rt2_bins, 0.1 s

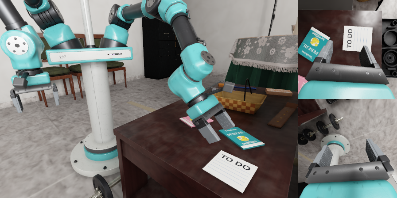R 546 -220 650, -1 0 -100, 18 -98 0, 94. L 849 285 577, 63 28 -72, 27 -95 -14, 74. Camera 1142 -54 822, -88 35 -32, 38 92 -4

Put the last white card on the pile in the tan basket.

0 128 128 128 128 128 128 0 134 123 123 122 123 132 55
